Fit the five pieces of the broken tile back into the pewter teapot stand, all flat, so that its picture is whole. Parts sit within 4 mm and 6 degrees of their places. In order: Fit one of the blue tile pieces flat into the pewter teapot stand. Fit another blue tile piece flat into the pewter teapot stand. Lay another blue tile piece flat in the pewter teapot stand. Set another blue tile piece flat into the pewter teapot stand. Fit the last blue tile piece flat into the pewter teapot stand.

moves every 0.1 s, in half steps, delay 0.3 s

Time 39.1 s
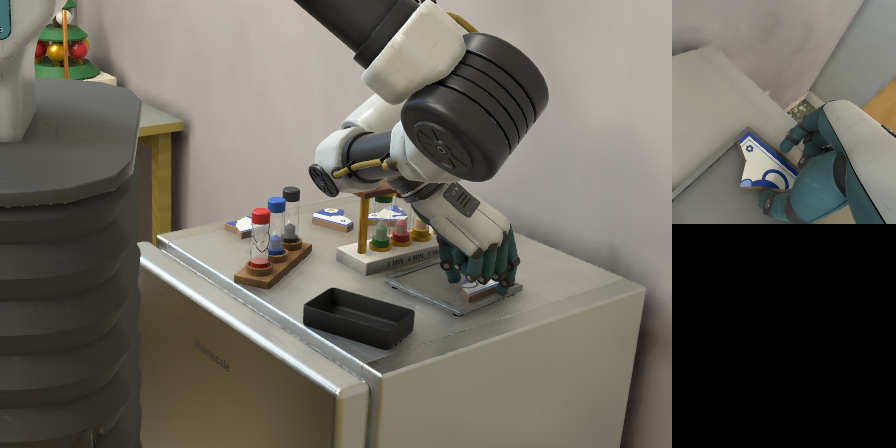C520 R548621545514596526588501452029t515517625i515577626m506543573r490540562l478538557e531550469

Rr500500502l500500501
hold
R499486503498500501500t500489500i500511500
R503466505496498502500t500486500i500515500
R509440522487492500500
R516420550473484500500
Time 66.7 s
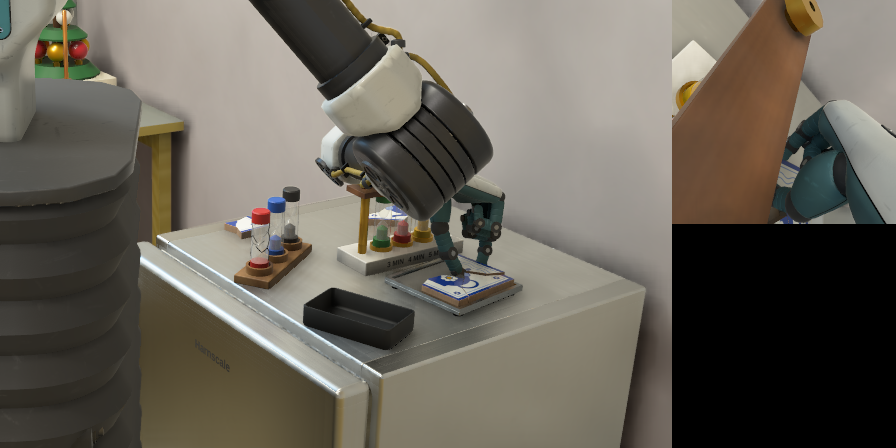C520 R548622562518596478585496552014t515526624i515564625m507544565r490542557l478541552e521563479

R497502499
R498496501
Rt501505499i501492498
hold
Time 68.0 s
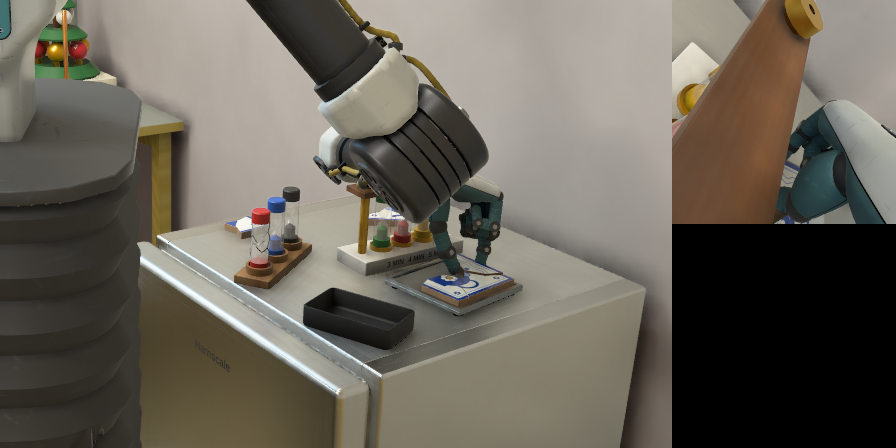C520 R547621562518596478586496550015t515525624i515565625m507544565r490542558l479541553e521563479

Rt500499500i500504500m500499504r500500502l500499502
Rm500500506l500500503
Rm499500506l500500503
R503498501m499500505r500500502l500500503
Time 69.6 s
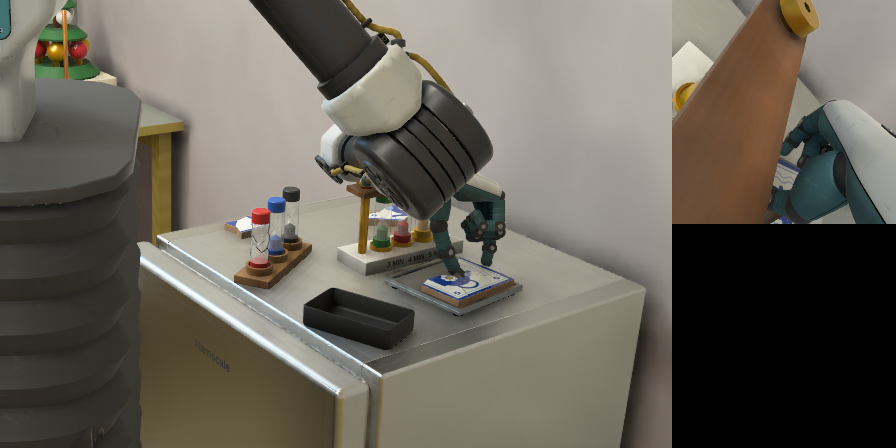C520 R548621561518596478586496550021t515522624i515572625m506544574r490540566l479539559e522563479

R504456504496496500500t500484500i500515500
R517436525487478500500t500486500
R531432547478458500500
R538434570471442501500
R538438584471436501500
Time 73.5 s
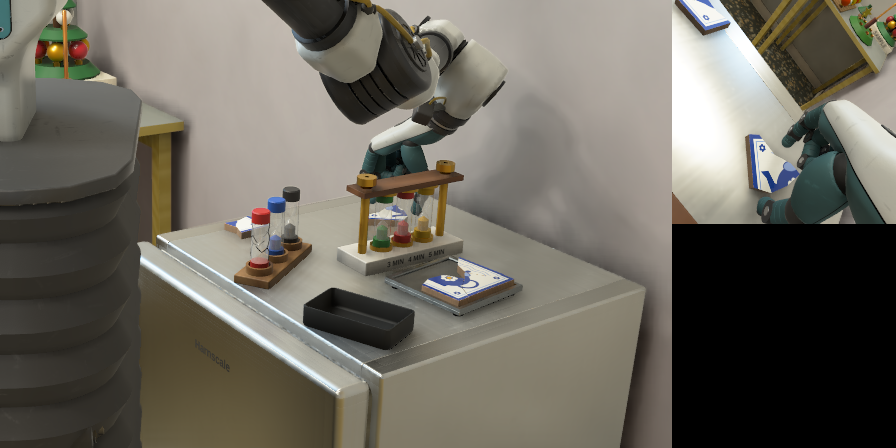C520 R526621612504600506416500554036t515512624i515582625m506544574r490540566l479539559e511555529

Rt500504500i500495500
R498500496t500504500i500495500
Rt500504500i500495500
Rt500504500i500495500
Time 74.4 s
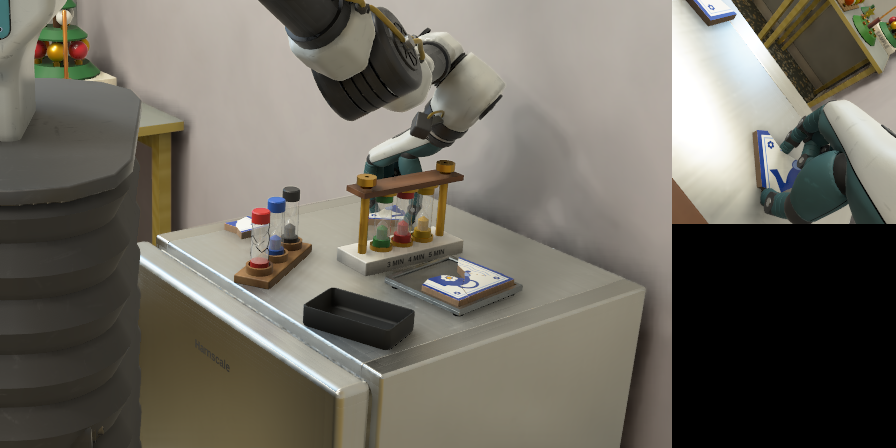C520 R526624612503600506416499554025t515519624i515573626m506544574r490540566l479539559e510555531

R491452505498512501500t501513498i501488498m500500497r500500497
R482432509499528503500m500500497r500500497l501501498
R475426508500546504500m500500497r500500497l500500498
R474428502504556503500
R476438497504562504500t500512498m500500497r500501497l500500498
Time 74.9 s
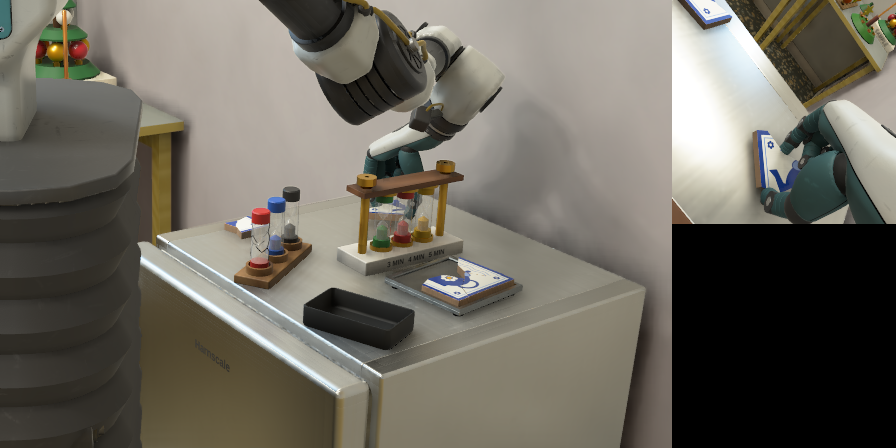C520 R525619613504600505418500558023t515520624i515572625m506544570r490540562l479539556e513556526

R480444492505564502500
R485450488507564501500m500500497r500501498l500501498
R487452484510564497500
R491454478510564497500m500501498r499501498
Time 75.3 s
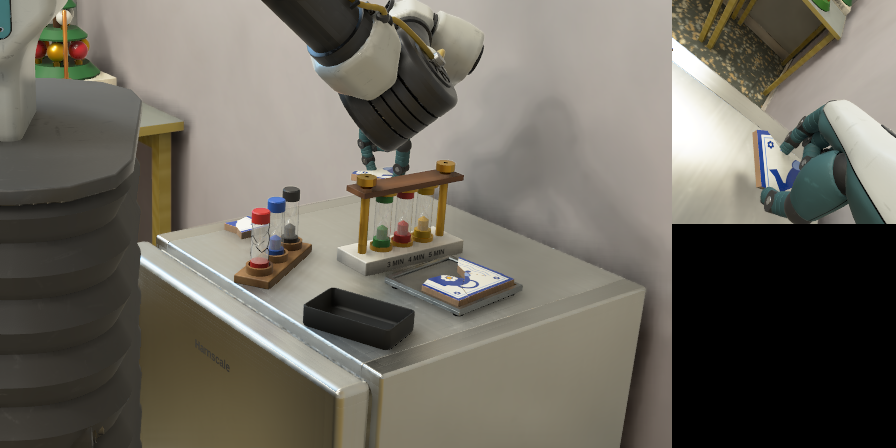C520 R521607613504600505444498583023t515520624i515572625m506544566r490540559l479540553e519558512

R494452471511566495500l500501499
R502452463511570490500
R508454458509570487500r500502499l500501499
R515454450507570483500
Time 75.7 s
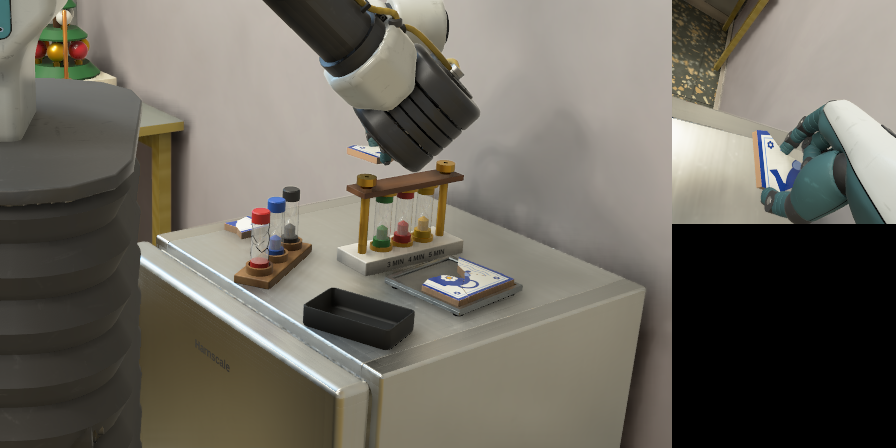C520 R519599610508599509483493598023t515520624i515572625m506544563r490541557l478540552e522560501

R521454444503570480500
R529458434501572479500
R536462426498572479500
R545470412495570478500
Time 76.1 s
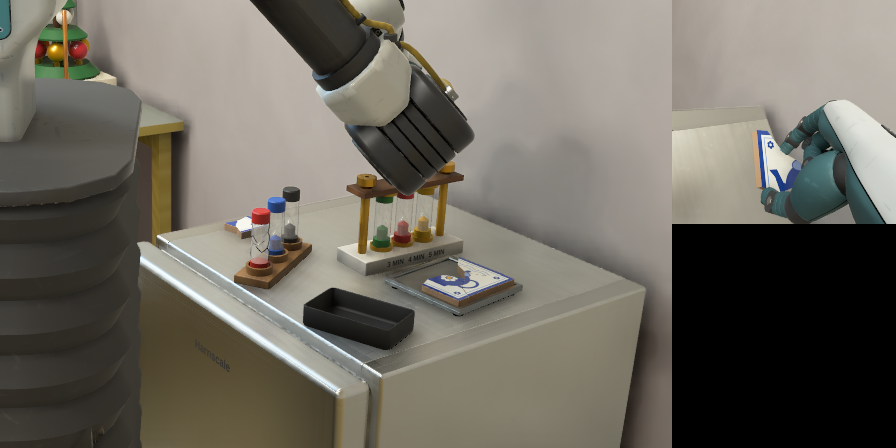C520 R522590602521597508526486596024t515520624i515572625m506545563r490543556l478542551e517566497

R554480399494568479500
R558500390494564483500
R559524387499560489500
R547554398507552501500
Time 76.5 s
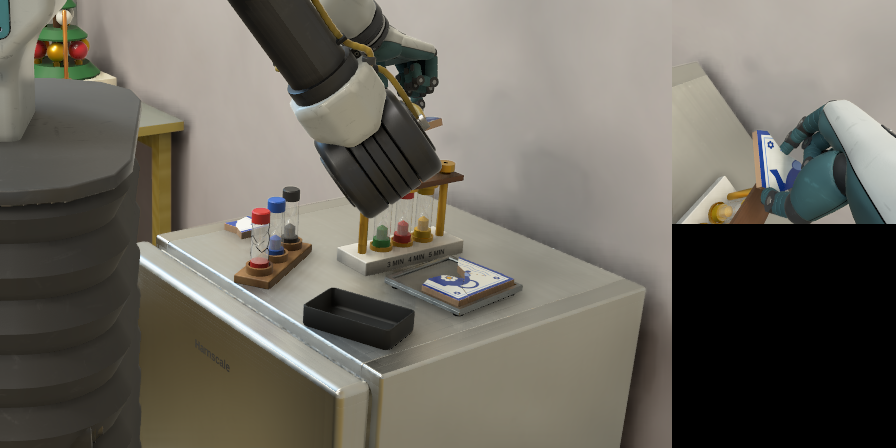C520 R529584587535594495563480575024t515520624i515572625m506545563r490543556l478542551e513569495

R529584416519542511500
R509606437531536516500
R490616458536534518500
R483604475532532515500
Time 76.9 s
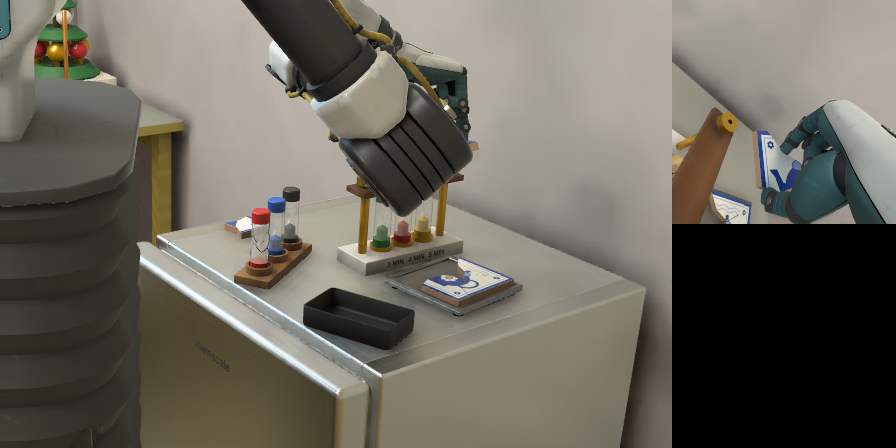C520 R540590567534593485585476547024t515520624i515572625m506545563r490543556l478542551e522562483

R484580486523524511500
R490546494513514504500
R495520498
hold
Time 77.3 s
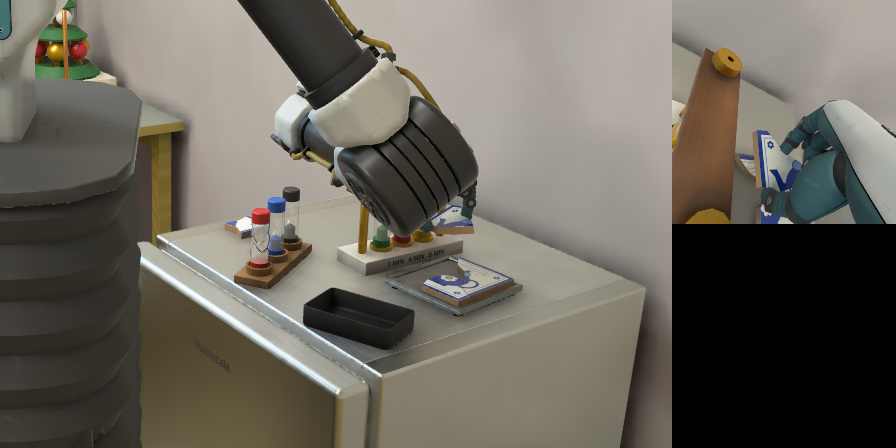C520 R538611560522597499595478523024t515520624i515572625m506545563r490543556l478542551e514568474

hold
hold
hold
hold
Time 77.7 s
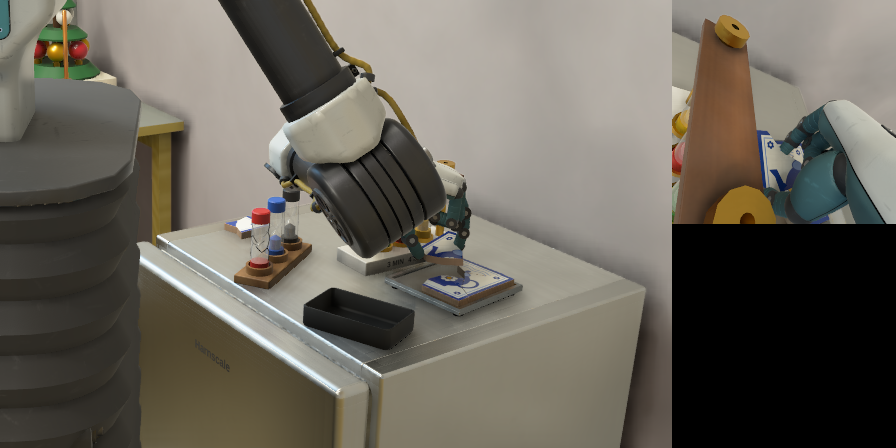C520 R537616559521598502596479518024t515520624i515572625m506545563r490543556l478542551e512570473

R499496503500502500500
hold
hold
R498498501
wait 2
R498498501498498501500
R497504504497498504500
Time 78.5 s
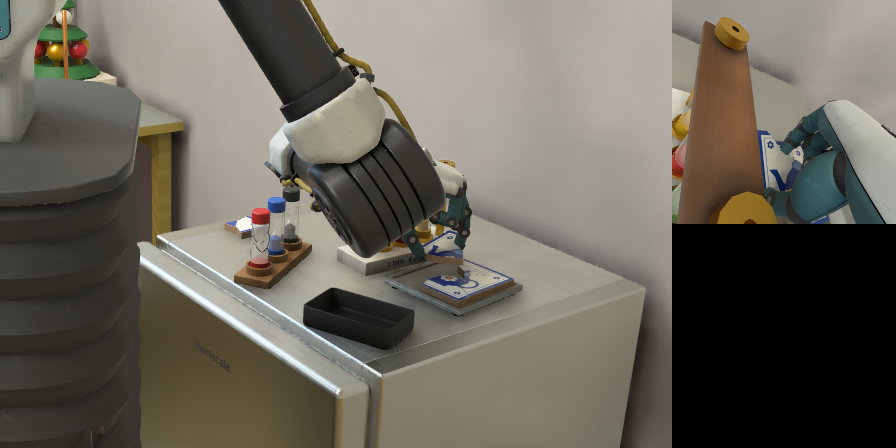C520 R538616560521598502596479517024t515520624i515572625m506545563r490543556l478542551e512570474

R498506505496496504500
R499510503
R498510501
R497510499
R499506498
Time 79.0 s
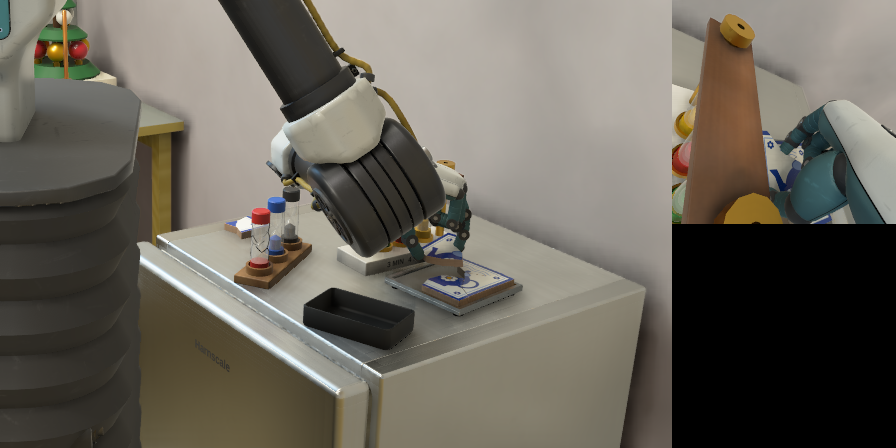C520 R537617560519598500596482519024t515520624i515572625m506545563r490543556l478542551e512570475

R501504497
R501502497
R500502500
R500504500
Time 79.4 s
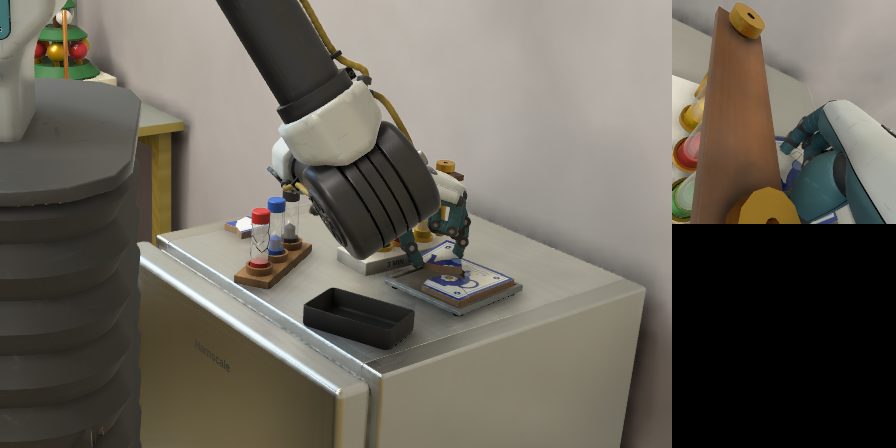C520 R538619560519598500596482520024t515520624i515572625m506545563r490543556l478542551e511571474

R498506501
R497504499
R498496501
Rt502512498
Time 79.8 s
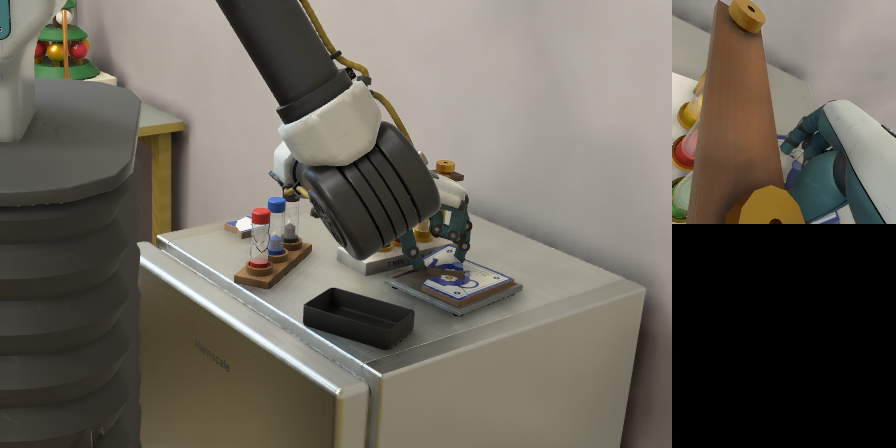C520 R538620560519598500596482520024t515520624i515572625m506545563r490543556l478542551e510571474

hold
hold
R497496499
hold
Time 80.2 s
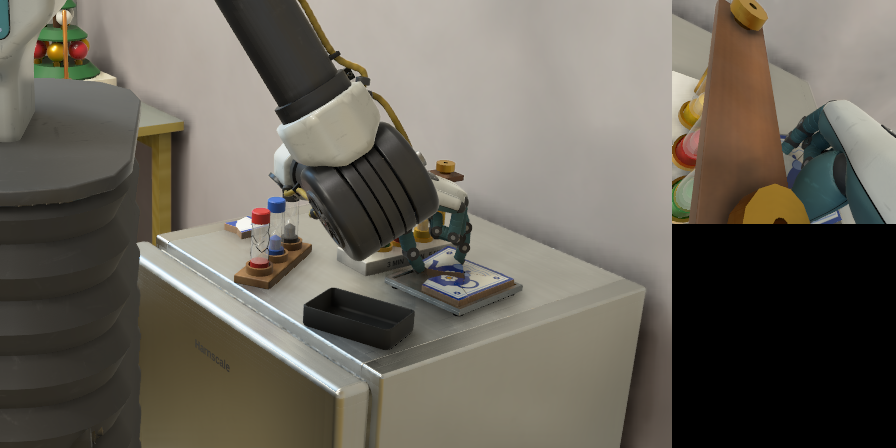C520 R538621560519598500596482520024t515520624i515572626m506545563r490543556l478542551e511571474

hold
hold
R497498499
hold
R496496497
R497496499
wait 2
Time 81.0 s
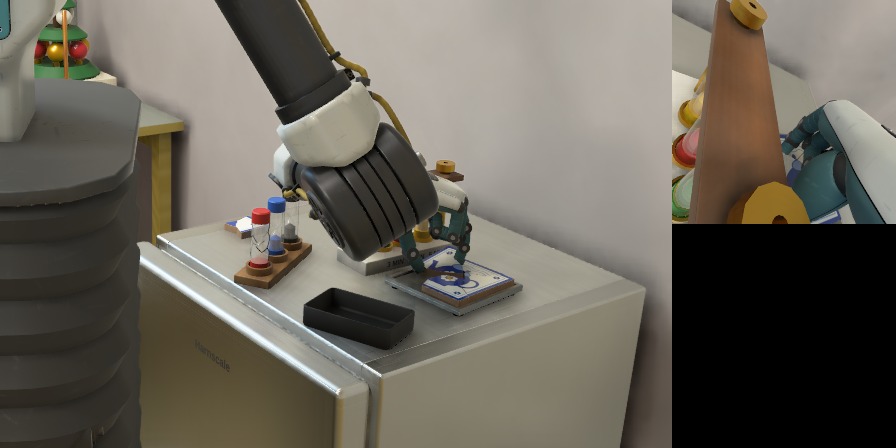C520 R538621560519598500596482520024t516520624i515572626m506545563r490543556l478542551e510571474

Rt501508498i501491498
R498494501t500502500i500497500
Rt500499500i500501500
Rt500497500i500504500
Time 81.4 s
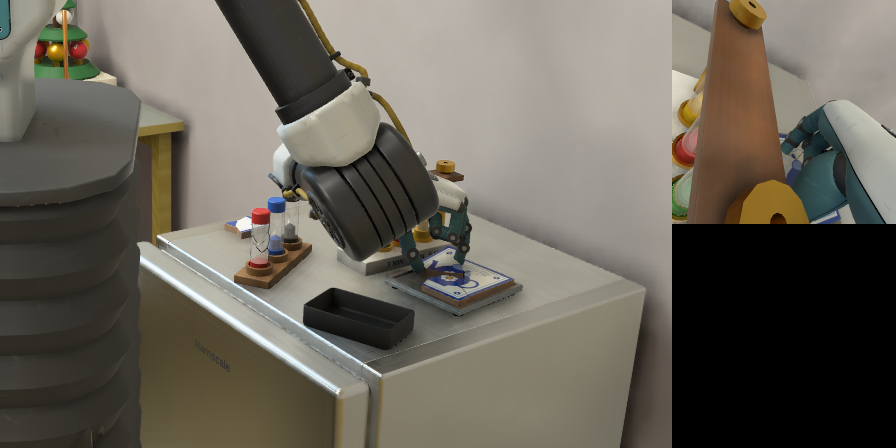C520 R538620559519598500596482520024t516520624i515572626m506545563r490543556l478542551e510571474

Rt500495500i500506500m500500501
Rt500496500m500499505r500499502l500499501
Rt500498500m500500506r500498506l501498505
R497486499t500489500i500510500m500500506r500498504l501499504
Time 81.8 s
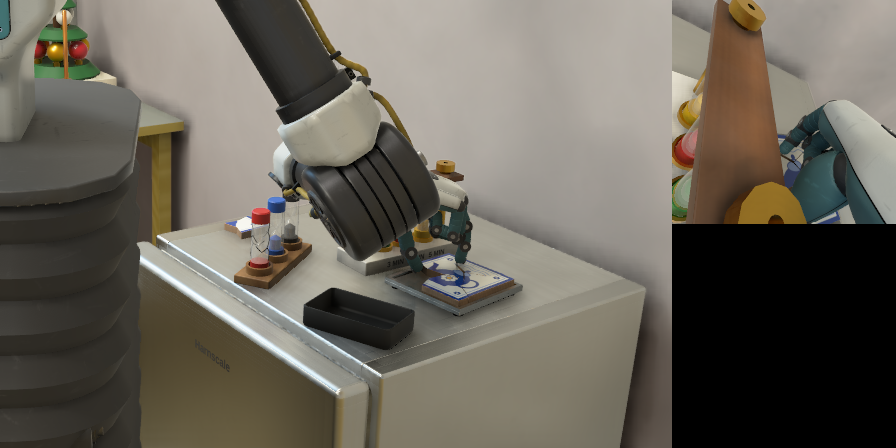C520 R538620560519598500596482520029t516516624i515576626m506545563r490543556l478542551e511571474

R497466499498498501500t500488500m500500506r500497504l501498504
R491434505492488502500t500488499r500498504l501498503
R482404509482470505500t500497500m500499503
R469390514471454504500t500501500l500500502
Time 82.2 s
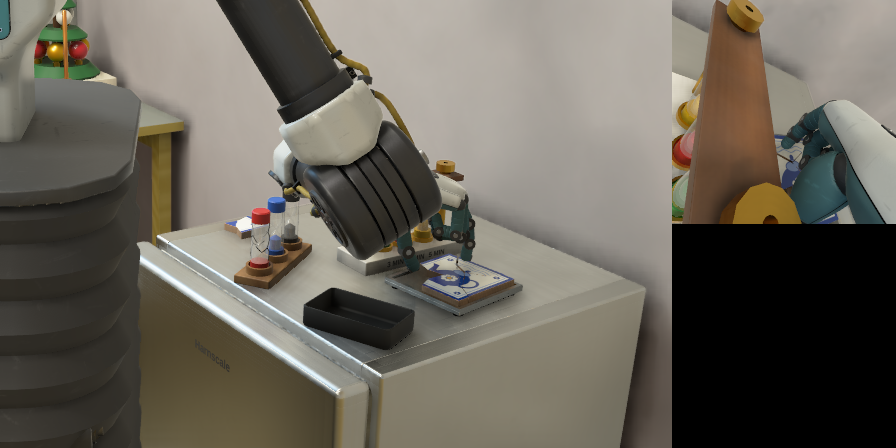C520 R538618559519598500596482520043t515507625i515586626m506544571r490540561l479540555e512570474

R459390516463442503500t500503500m500500501r500500502
R453400522461438502500
R449406528462434499500r500501501l500501501
R447420532464434496500r500501501e541426553
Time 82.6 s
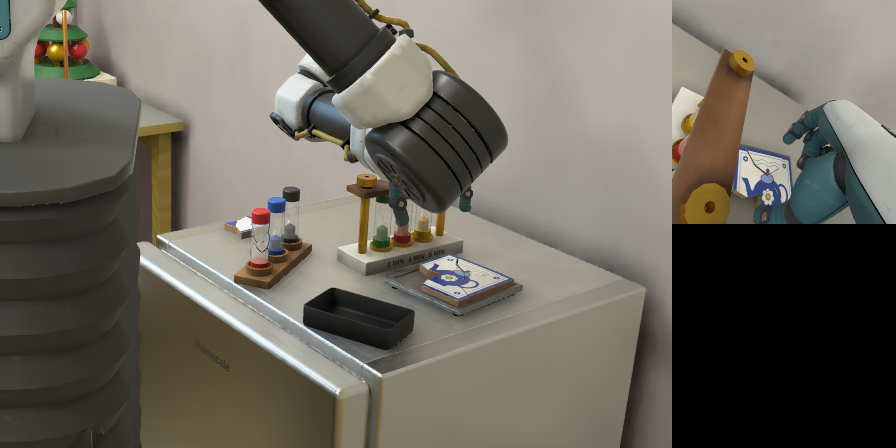C520 R533600561518598489588489546046t515505624i515588626m506543574r490539564l479538558e528555478

R444428535469432496500e502496539
R443440538475432495500e464564523
R441448539479428495500e446588523
R442462541484428495500
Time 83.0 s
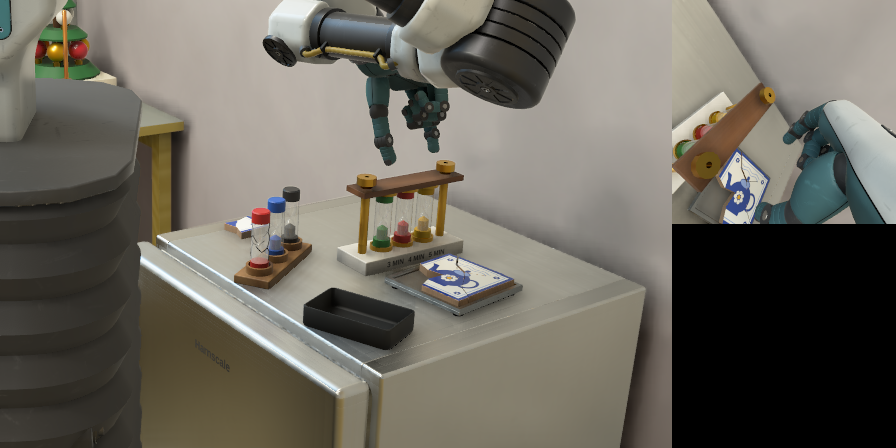C520 R525584565528593476560503580045t515506624i515588626m506544574r490540566l478539559e538540488

R444472540487426496500
R445482541489426496500
R446490539490426498500
R446500539493426499500
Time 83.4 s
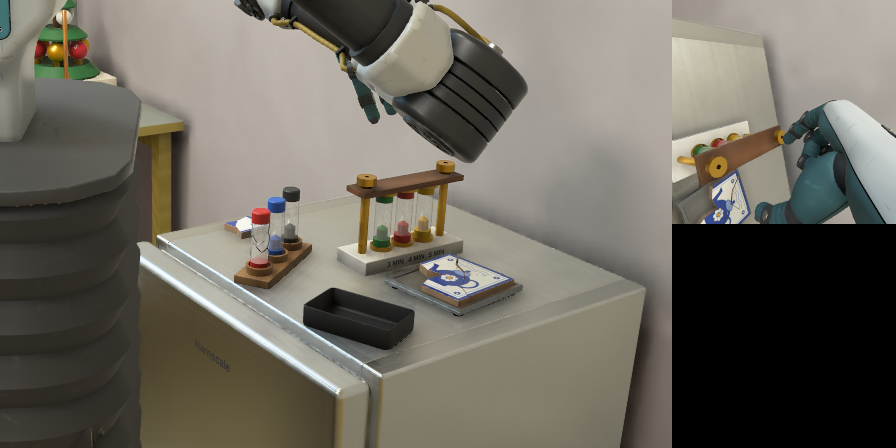C520 R515576573541590482518512598045t515506624i515588626m506544574r490540566l478539559e528555492

R447508538494426501500
R449516537495426503500
R450522534494426505500
R452528533495426507500
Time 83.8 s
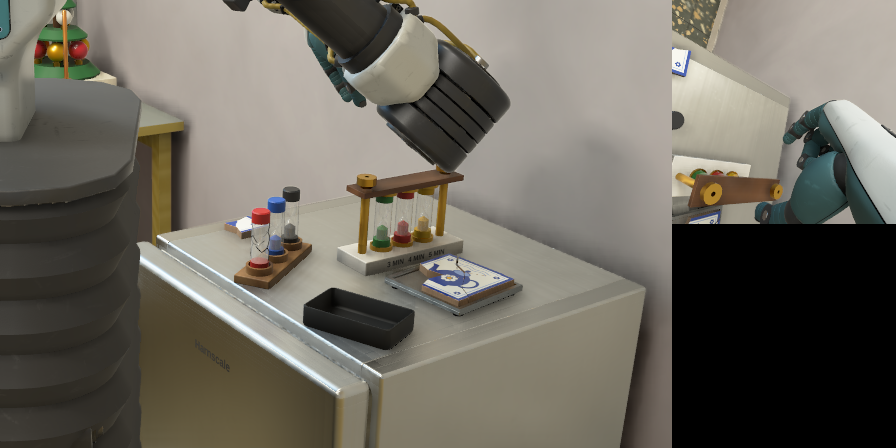C520 R506575581547588498470518594045t515506624i515588626m506544574r490540566l478539559e527556495

R454534532495426507500
R455540532493426508500
R456546529494426510500
R457550526494426510500
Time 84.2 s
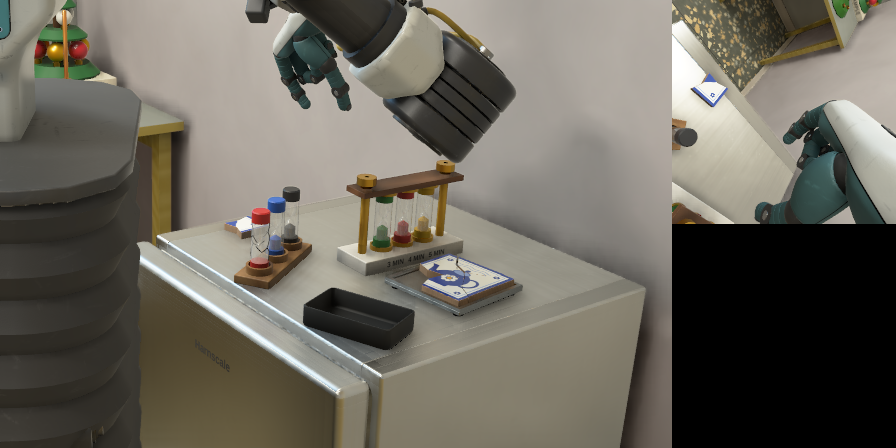C520 R497580588540590516430519568045t515506624i515588626m506544574r490540566l478539559e528555497

R460554523494426510500
R462558517492426511500
R463562515493426513500
R462564510494426514500
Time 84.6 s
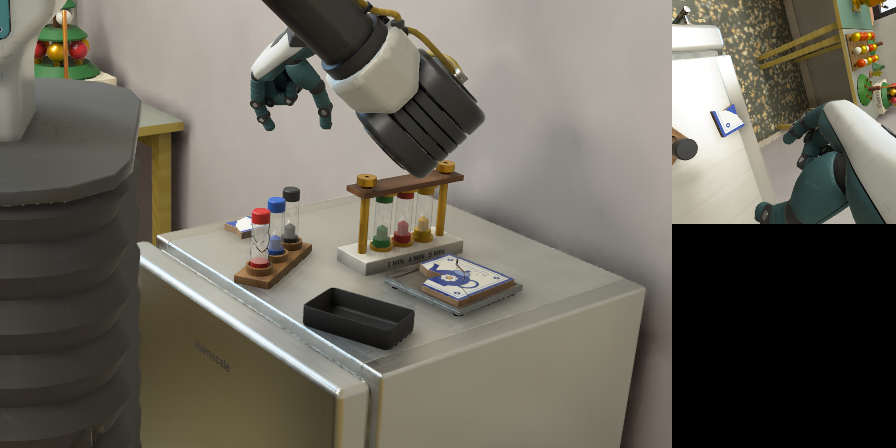C520 R489590593524593527405516527045t515506624i515588626m506544574r490540566l478539559e520562503

R463566507494426514500
R465566502494428514500
R464568500496430513500
R469562500498440510500
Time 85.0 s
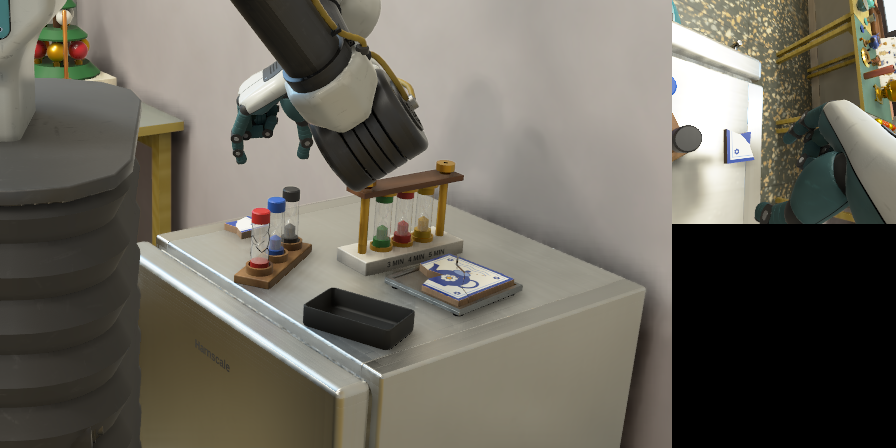C520 R481603596501596529403508479045t515506624i515588626m506544574r490540566l478539559e507568513

R478554500499456507500
R487538500500474504500
R495518498
hold
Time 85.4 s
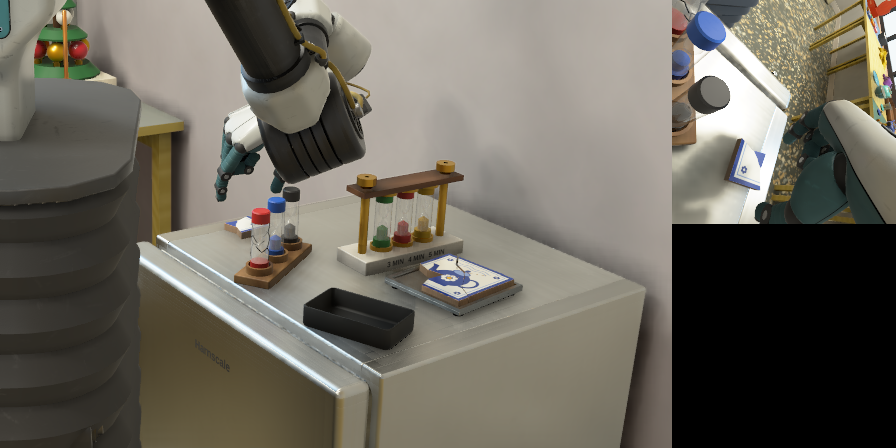C520 R475616596483596524418500443045t515506624i515588626m506544574r490540566l478539559e494570523

hold
hold
hold
R498498496
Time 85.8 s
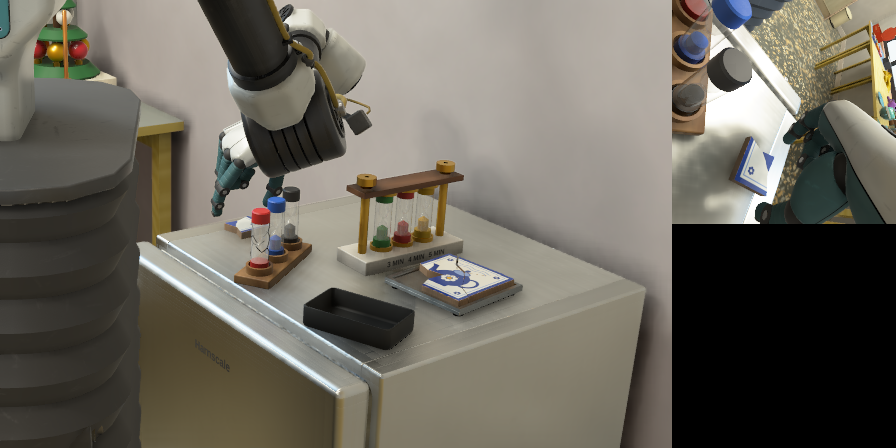C520 R474618596481595523421499439045t515506624i515588626m506544574r490540566l478539559e492570525

hold
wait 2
R506502495504492500500t500506500i500497499
R510510493508482503500
R512520492508482503500i500495500
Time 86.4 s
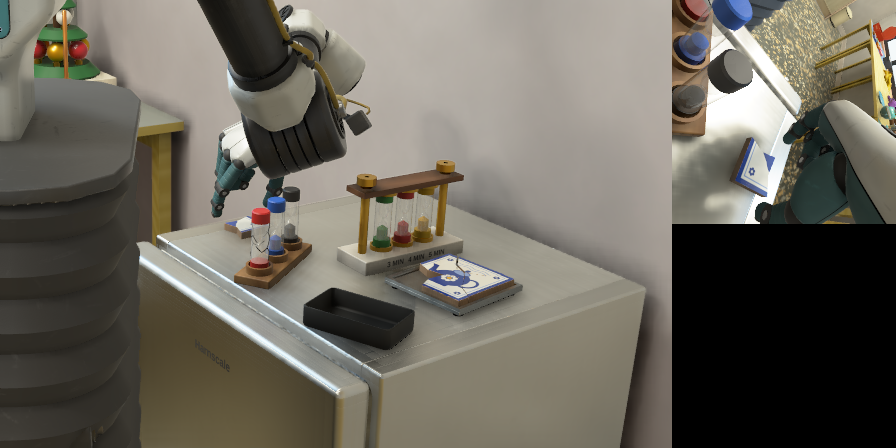C520 R474618596481595523421499439045t515506624i515588626m506544574r490540566l478539559e492571524

R506522495504488503500t500504500i500494500
R501520497503494501500t500504500i500494500
R499514498i500495500
Rt500503500i500495500
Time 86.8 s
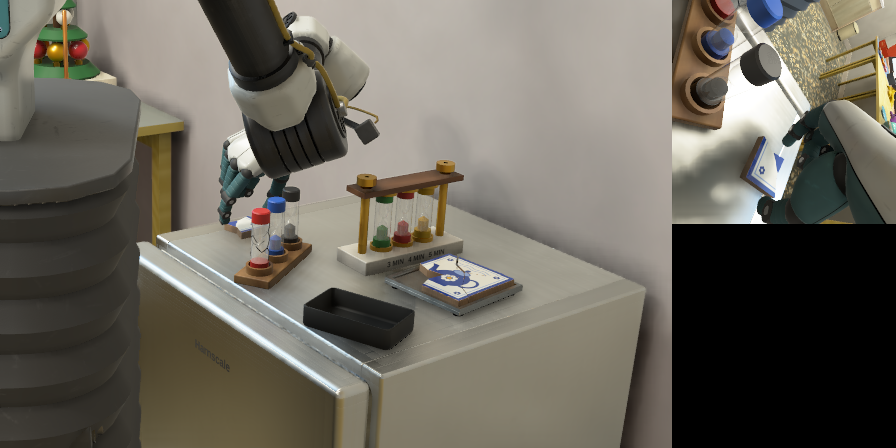C520 R476622595477594525427501432036t515512624i515582625m506544574r490540566l478539559e492571525

R498500496t500503500i500495500
Rt500504500i500496500
Rt500504500i500496500
Rt500504500i500496500
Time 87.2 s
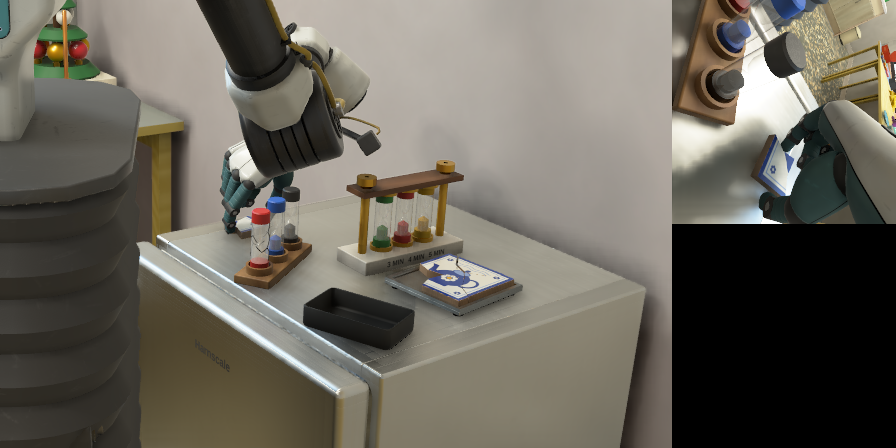C520 R476624595477594525428501431029t515516624i515575625m506544574r490540566l478539559e491571525

Rt500504500i500496500
Rt500502500i500498500
R499496498t500506499i501493499m500500498r500500498l501500499
R498482501500502500500t501511498i502488498m500500497r500500497l501500497
R499462503500504500500t500509498i501490498m500500497r500500497
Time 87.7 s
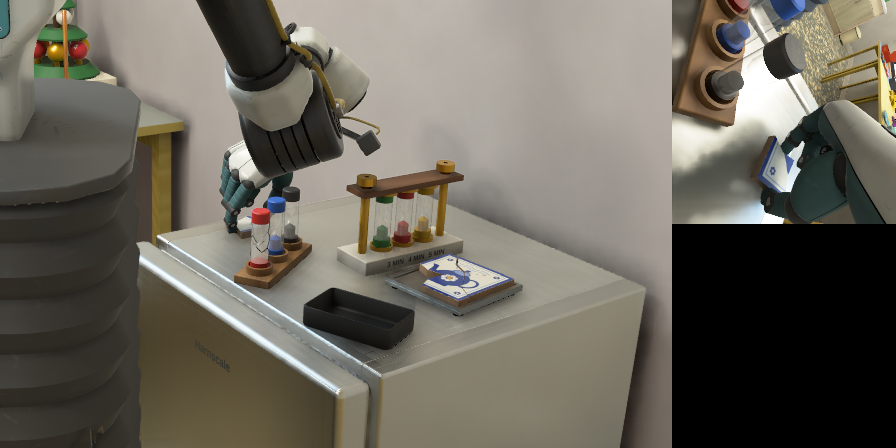C520 R476624595477594525428501431024t515520624i515573625m506544574r490540566l478539559e491571525

R502430513503522501500t500506499i500493499m500500497r500500497l501500497
R505410520505540502500t500505499i500494499m500500497r500500497
R510404520509560504500t500507499m500500497r500500497l500500498
R513416513509570504500t501508499i501492499m500500497l500501498
R514428506509574504500t501509499i501491498m500500497r500501498l500501498
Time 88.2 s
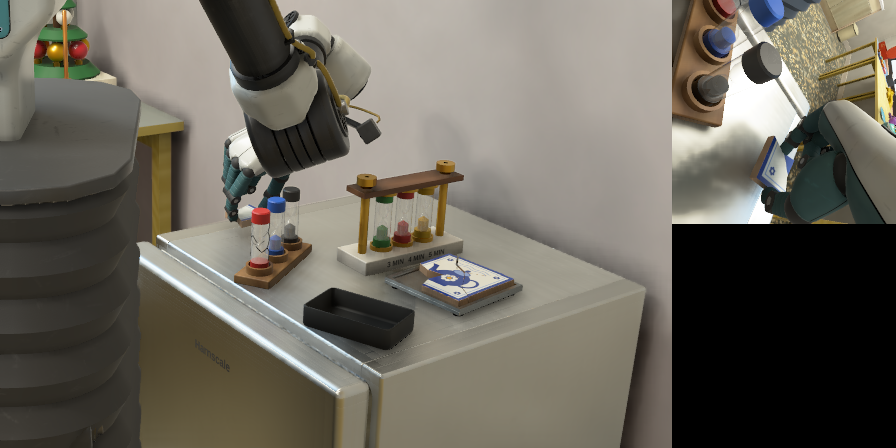C520 R476616597479594528422501437023t515520624i515572625m506544570r490540562l479539556e497570522

R514436502509576504500t500511499i501489498m500500497r500501498l500501498
R516442496508576503500t500512498i501488497m500500497r500501498
R517446494510576502500m500501498r499501498l500501498
R517448489509574500500m500501498
